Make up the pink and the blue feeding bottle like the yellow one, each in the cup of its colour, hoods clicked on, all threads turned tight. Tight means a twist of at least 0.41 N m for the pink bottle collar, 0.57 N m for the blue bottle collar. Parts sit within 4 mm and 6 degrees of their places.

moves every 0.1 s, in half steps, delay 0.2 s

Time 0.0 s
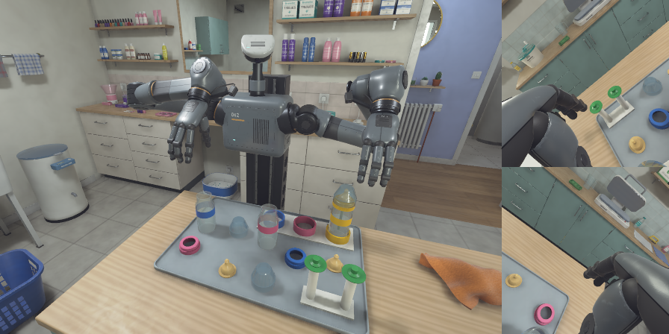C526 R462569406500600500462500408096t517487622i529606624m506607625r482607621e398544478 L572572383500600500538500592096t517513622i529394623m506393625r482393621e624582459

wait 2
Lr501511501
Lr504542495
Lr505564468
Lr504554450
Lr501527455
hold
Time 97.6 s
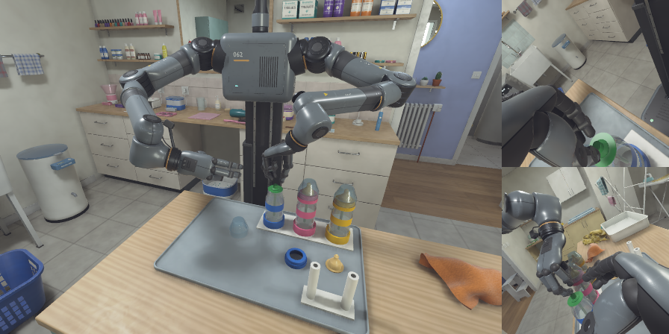C526 R481583410560544567574500433091t516493624i528600625m506600625r487540566e400533469 L522591414497600498582501443019t517473624i525438624m506437624r487458558e616530446

L568502421502490499500t500503500r500501505
L569518420501490497500m500499500
L568530425501492497500
L566538426501492497500r500500501
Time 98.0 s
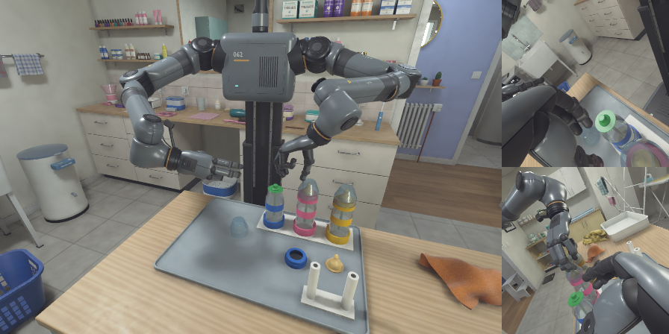C526 R481583410560544567574500433091t516493624i528600625m506600625r487540566e400533469 L535587399498600499586501448040t517481624i526426625m506425625r487460565e617528446

L562548431499490498500e484510484
L558556433499490498500e479516482
L554564437499492498500
L547574446501492497500
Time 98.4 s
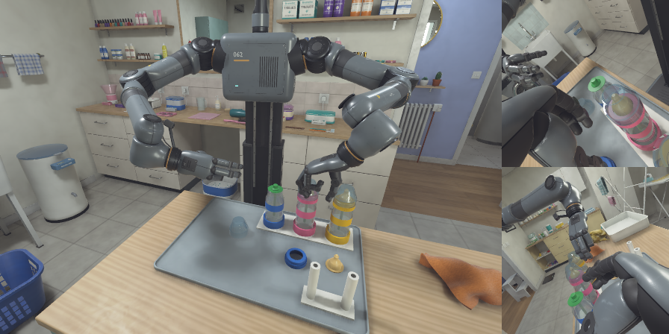C526 R481583410560544567574500433091t516493624i528600625m506600625r487540566e400534469 L549596384499600499589501454040t517482624i526425625m506425625r487460567e613531443

L540580457501492497500
L530584467499492498500
L517570481499494498500
L508554493499496498500
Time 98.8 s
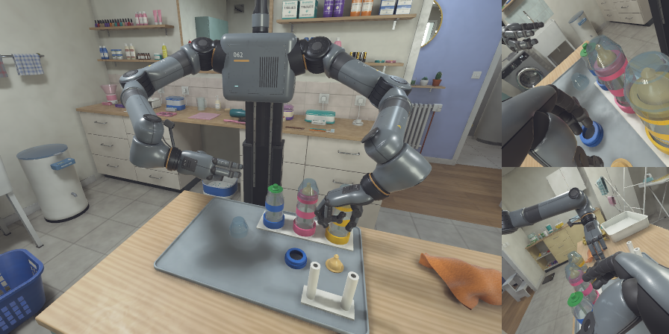C526 R481583410560544567574500433091t516493624i528600625m506600625r487540566e400533469 L558610373499600501591501459040t517482624i526425625m506425625r487460567e606537439

L502528499
L500510500
hold
hold
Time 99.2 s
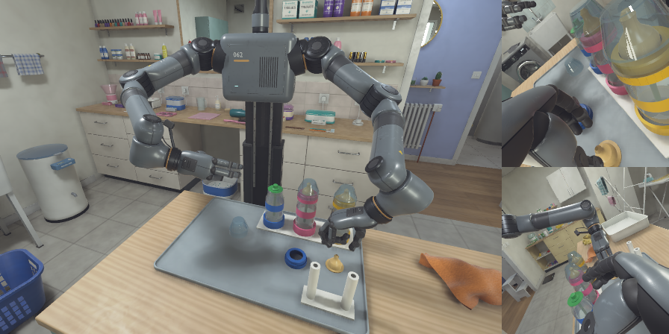C526 R481583410560544567574500433091t516493624i528600625m506600625r487540566e400534469 L560622371500600500593500462040t517482624i526425625m506425625r487460567e600542437

L497508499t500497500i500504500m500503500
L495518498t500494500i499506500m500505500
L494528497i499506500m500505500
L496532497t500495500i499506500m500505500
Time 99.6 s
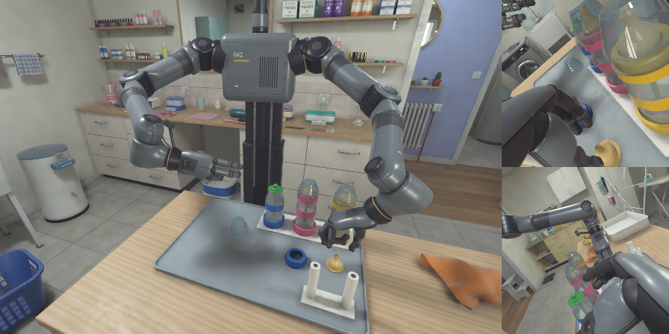C526 R481583410560544567574500433091t516493624i528600625m506600625r487540566e400534469 L560623371500600500593500462038t517481624i526427625m506426625r487460567e599543437

L497530499t500496500i499506500m500505500
L500526500t500496500i499507500m500505500
L500518500t500495500i499507500m500505500
L500512500t500495500i499507500m500505500
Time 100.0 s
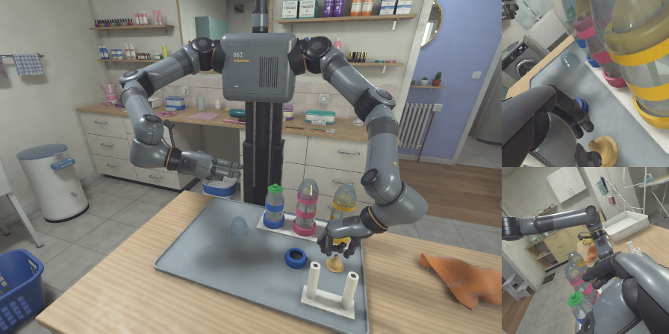C526 R481583410560544567574500433091t516493624i528600625m506600625r487540566e400534469 L559629370500600500593500462024t517475624i525435625m506433625r487460567e595545436

Lt500495500i499507500m500505500
Lt500495500i499507499m500505500
Lt500495500i499507499m500505500
Lt500499500i500502499m500505500
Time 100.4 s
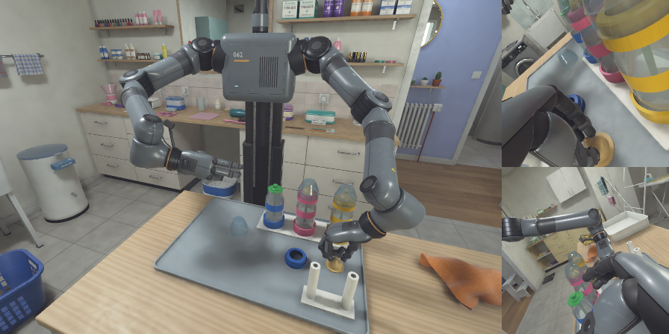C526 R481583410560544567574500433091t516493624i528600625m506600625r487540566e400534469 L559632370500600500593500462012t517469624i524443625m506439625r487460567e593546435

Lm500505500
Lt500500499m500506499
Lt500497499m500501499
Lt501492498i500503499m500501499r500500499
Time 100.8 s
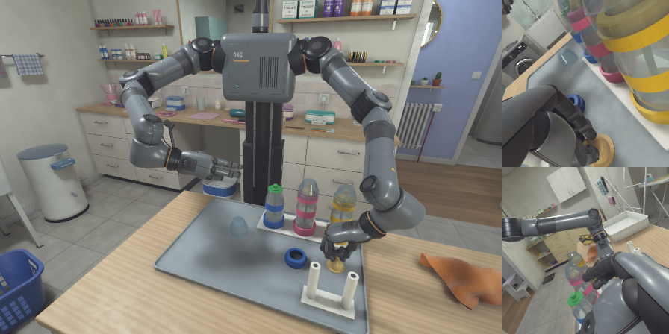C526 R481583410560544567574500433091t516493624i528600625m506600625r487540566e400534469 L559632370500600500593500462008t517469624i524445625m506444625r487460567e593546435

Lr500500497
Li500503499
L500496500i500504499m500502499r500500497
L500474500r500500497
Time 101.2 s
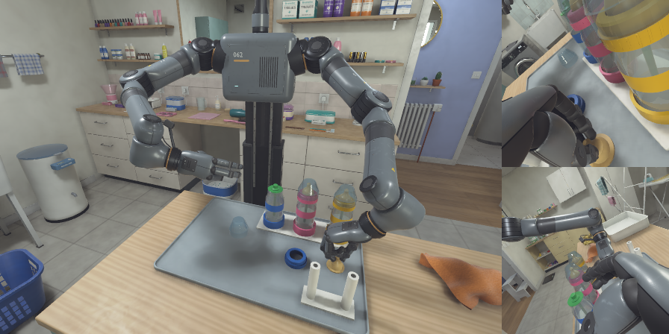C526 R481583410560544567574500433091t516493624i528600625m506600625r487540566e400534469 L559632370500600500593500462006t517467624i524445625m506444625r487460565e593546435

L500448500e536472507
L501420502r500499498
L499402503500498500500r500499498
L496396505m500503499
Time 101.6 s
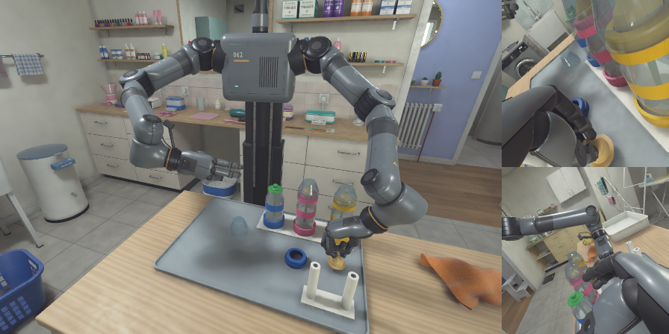C526 R481583410560544567574500433091t516493624i528600625m506600625r487540566e400534469 L559624370500600500593500462006t517467624i524445625m506444625r487460562e600541437

L490394510t501493499i500504499r500499498
L480400521t501493498
L470408533i500505498r500499498e537456516
L459418546
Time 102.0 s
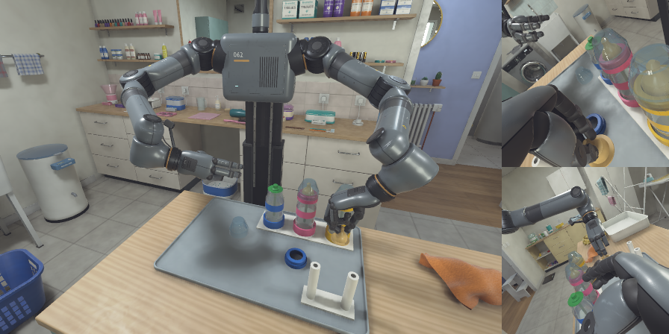C526 R481583410560544567574500433091t516493624i528600625m506600625r487540566e400534469 L558602372500600499593499463005t517467624i524445625m506444625r487458560e610532440

L450426558
L443442566
L441452570
L435464576
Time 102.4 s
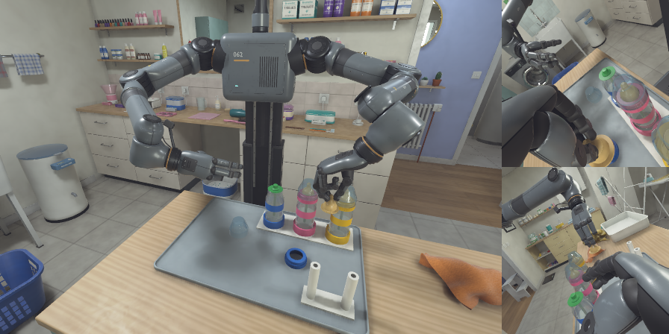C526 R481583410560544567574500433091t516493624i528600625m506600625r487540566e400533469 L548584382501600499593499463005t517467623i524446625m506445625r487458558e617525445

L433476577
L432490579e506494506
L432502579e505498504
L437518575
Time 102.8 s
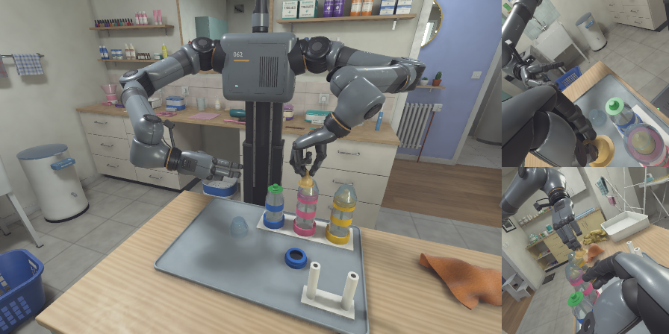C526 R481583410560544567574500433091t516493624i528600625m506600625r487540566e400534469 L535578399501600500593499463005t517467623i524446625m506445625r487458558e619522447

L445532565
L463542544
L481540522
L493526508
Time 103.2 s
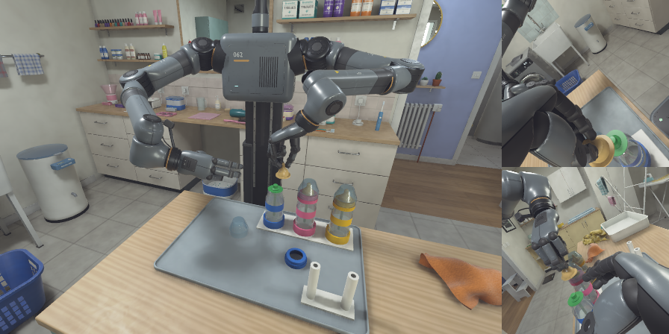C526 R481583410560544567574500433091t516493624i528600625m506600625r487540566e400534469 L522582414501600500593499463005t517467623i524446625m506445625r487458558e618526447

hold
hold
L500500500
L500502500
